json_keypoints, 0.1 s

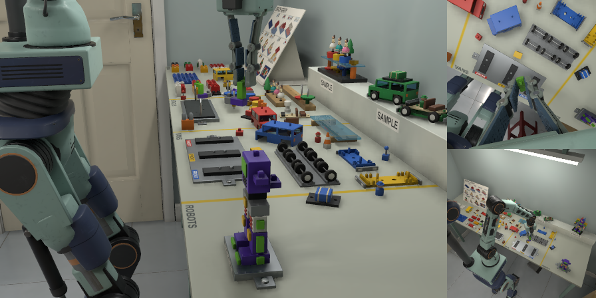R 405 -164 179, 0 0 -100, 70 -72 0, 15. Base. Camera 229 -1120 349, 13 94 -32, 99 -14 -1
{"arm": {"points": [405.4, -164.8, 299.4, 392.8, -151.6, 179.5, 417.5, -177.0, 179.3]}, "base": [0.0, 0.0, 0.000]}

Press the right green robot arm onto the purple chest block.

{"arm": {"points": [396.6, -226.1, 308.4, 385.7, -218.4, 188.4, 406.8, -235.0, 188.4]}, "base": [0.1, 0.1, 0.000]}
